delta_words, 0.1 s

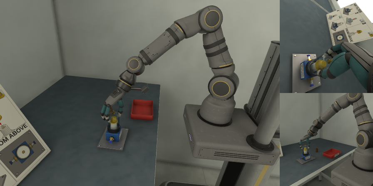R -81 412 582, 0 100 -1, -79 0 -61, 38, tips 9 13 104, 18 63 105, 4 64 105. Base. Camera 1371, 2 46 89, 100 -5 0

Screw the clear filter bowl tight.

R right 0 tipaway 0 close 15t509524494i499486497m500492498
